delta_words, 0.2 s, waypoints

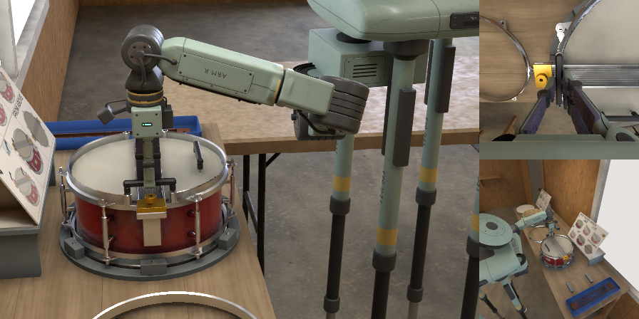R -162 635 1331, 0 100 0, -13 0 99, 11. Base. Camera 1658, 0 41 91, 100 -1 0

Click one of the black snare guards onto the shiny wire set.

R down 6 close 5 B500500500
